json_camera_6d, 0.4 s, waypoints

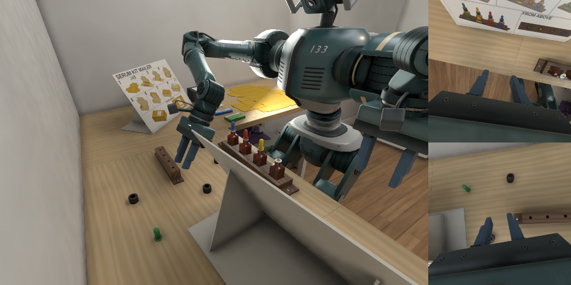R -90 55 623, -39 91 15, -62 -37 69, 32. L 305 55 405, 4 87 49, -49 -41 77, 47. Base. Camera 454, -4 -87 -49
{"right": {"position": [-0.090, 0.055, 0.623], "rotation": [-0.684, -0.178, -0.707, -0.618, -0.374, 0.692], "gripper": 0.032}, "left": {"position": [0.305, 0.055, 0.405], "rotation": [-0.869, 0.269, -0.416, -0.494, -0.408, 0.768], "gripper": 0.047}, "base": [0.000, 0.000, 0.000]}

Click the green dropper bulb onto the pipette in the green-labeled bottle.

{"right": {"position": [-0.132, 0.162, 0.513], "rotation": [-0.362, -0.292, -0.885, -0.877, -0.213, 0.430], "gripper": 0.032}, "left": {"position": [0.305, 0.055, 0.405], "rotation": [-0.869, 0.269, -0.416, -0.494, -0.408, 0.767], "gripper": 0.047}, "base": [0.000, 0.000, 0.000]}
